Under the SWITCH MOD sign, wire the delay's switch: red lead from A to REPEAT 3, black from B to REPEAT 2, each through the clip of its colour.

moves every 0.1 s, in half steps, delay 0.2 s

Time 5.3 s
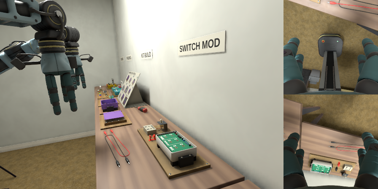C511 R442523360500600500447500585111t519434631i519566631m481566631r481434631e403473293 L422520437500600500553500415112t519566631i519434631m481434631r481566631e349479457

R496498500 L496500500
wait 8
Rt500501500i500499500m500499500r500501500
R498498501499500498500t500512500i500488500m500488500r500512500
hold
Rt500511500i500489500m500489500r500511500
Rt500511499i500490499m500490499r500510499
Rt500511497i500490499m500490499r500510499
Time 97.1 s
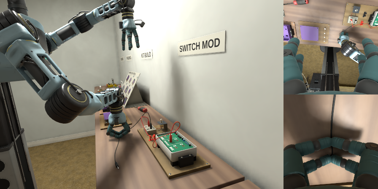C511 R464590438500600500401500487000t519496611i519507611m481506611r481495611e443524365 L486479474500600500537500407112t519566631i519434631m481434631r481566631e417438506

R497500499i500480480
R497496499
R500488500
R505478501
R511472503
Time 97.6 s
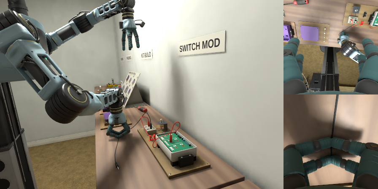C511 R464590438500600500401500487000t519497609i519506609m481505610r481495610e443524365 L486479474500600500537500407112t519566631i519434631m481434631r481566631e417438506

R515470502
R513474502
R508484502
hold
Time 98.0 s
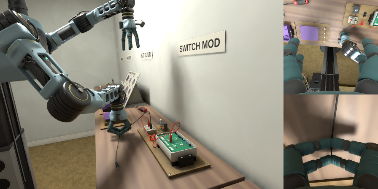C511 R467585438500600500401500487000t519497609i519506609m481505610r481495610e444523365 L486479474500600500537500407112t519566631i519434631m481434631r481566631e417438506

hold
hold
R500496493
R505494485
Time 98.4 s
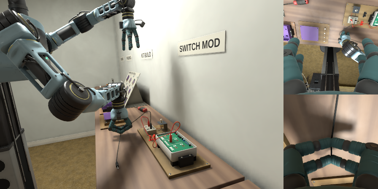C511 R467584438500600500401500487000t519497609i519506609m481505610r481495610e445523365 L486479474500600500537500407112t519566631i519434631m481434631r481566631e417438506

R511490472500498500500
R518488461500496500500
R530482449500494500500
R543478439500494500500
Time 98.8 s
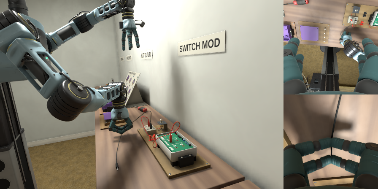C511 R469583435500600500401500486000t519497609i519506609m481505610r481495610e445522363 L486479474500600500537500407112t519566631i519434631m481434631r481566631e417438506

R556474438500492500500
R567472441498492501500
R576472452498492501500
R584472461500492500500
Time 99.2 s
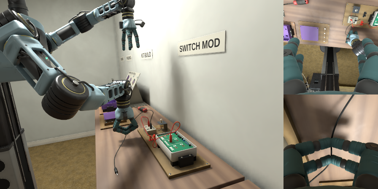C511 R478579424500600500402500482000t519497609i519506609m481505610r481495610e447517354 L486479474500600500537500407112t519566631i519434631m481434631r481566631e417438506

R590478474499492498500
R593482484499492498500
R595488494499492498500
R594496502
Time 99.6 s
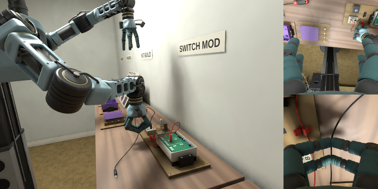C511 R491576419499600500403499478000t519497609i519506609m481505610r481495610e450513354 L486479474500600500537500407112t519566631i519434631m481434631r481566631e417438506

R591504508499496498500
R587510513499496498500
R576514515
R562514514501498497500
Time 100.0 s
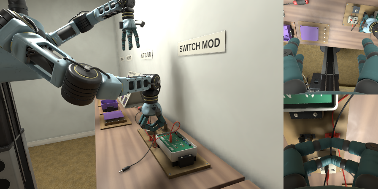C511 R509576419499600500403499474000t519497609i519506609m481505610r481495610e457510365 L486479474500600500537500407112t519566631i519434631m481434631r481566631e417438506

R544512511
R528508509
hold
hold
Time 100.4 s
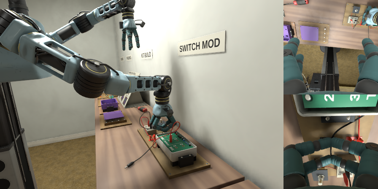C511 R519578421499600500404499473000t519497609i519506609m481505610r481495610e460508374 L486479474500600500537500407112t519566631i519434631m481434631r481566631e417438506

hold
hold
hold
hold
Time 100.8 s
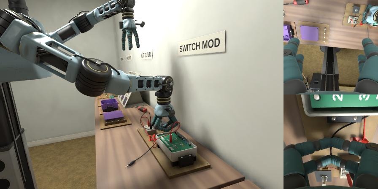C511 R519579421500600500404500473000t519497609i519506609m481505610r481495610e460508375 L486479474500600500537500407112t519566631i519434631m481434631r481566631e417438506

hold
hold
hold
hold
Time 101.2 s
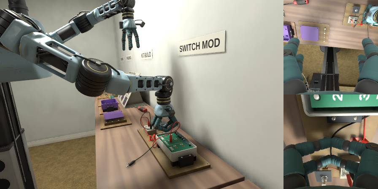C511 R520579421500600500404500473000t519497609i519506609m481505610r481495610e460508375 L486479474500600500537500407112t519566631i519434631m481434631r481566631e417438506

hold
hold
hold
hold
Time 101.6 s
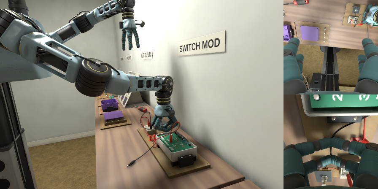C511 R519579421500600500404500473000t519497609i519506609m481505610r481495610e460508375 L486479474500600500537500407112t519566631i519434631m481434631r481566631e417438506

hold
hold
hold
hold
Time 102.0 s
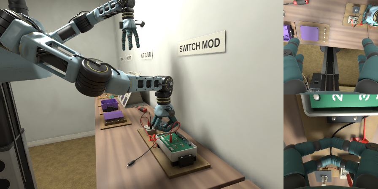C511 R519579421500600500404500473000t519497609i519506609m481505610r481495610e460508375 L486479474500600500537500407112t519566631i519434631m481434631r481566631e417438506

hold
hold
hold
hold
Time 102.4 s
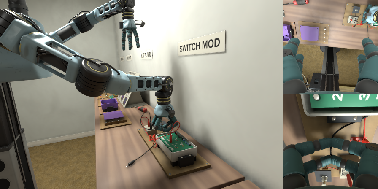C511 R519579421500600500404500473000t519497609i519506609m481505610r481495610e460508375 L486479474500600500537500407112t519566631i519434631m481434631r481566631e417438506

hold
hold
hold
hold
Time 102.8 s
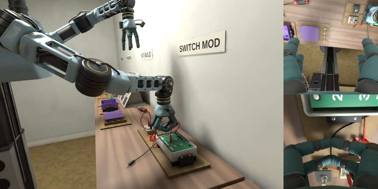C511 R519579421500600500404500473000t519497609i519506609m481505610r481495610e460508375 L486479474500600500537500407112t519566631i519434631m481434631r481566631e417438506

hold
hold
hold
hold
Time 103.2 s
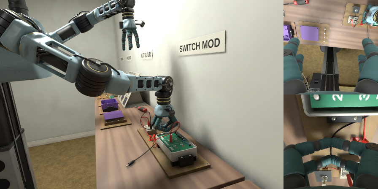C511 R519579421500600500404500473000t519497609i519506609m481505610r481495610e460508375 L486479474500600500537500407112t519566631i519434631m481434631r481566631e417438506

hold
hold
hold
hold
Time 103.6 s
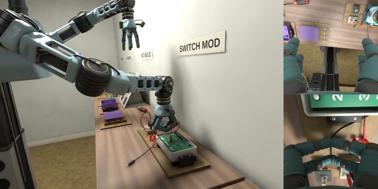C511 R519579421500600500404500473000t519497609i519506609m481505610r481495610e460508375 L486479474500600500537500407112t519566631i519434631m481434631r481566631e417438506

hold
hold
hold
hold
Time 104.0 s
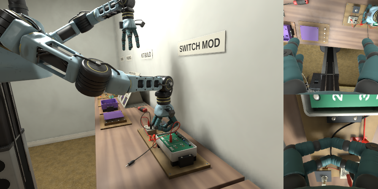C511 R519579421500600500404500473000t519497609i519506609m481505610r481495610e460508375 L486479474500600500537500407112t519566631i519434631m481434631r481566631e417438506

hold
hold
hold
hold
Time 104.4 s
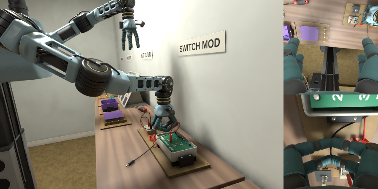C511 R519579421500600500404500473000t519497609i519506609m481505610r481495610e460508375 L486479474500600500537500407112t519566631i519434631m481434631r481566631e417438506

hold
hold
hold
hold
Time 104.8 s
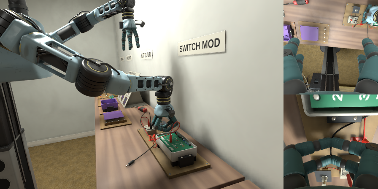C511 R519579421500600500404500473000t519497609i519506609m481505610r481495610e460508375 L486479474500600500537500407112t519566631i519434631m481434631r481566631e417438506

R498504501
R498510501
R498518501
R497524502
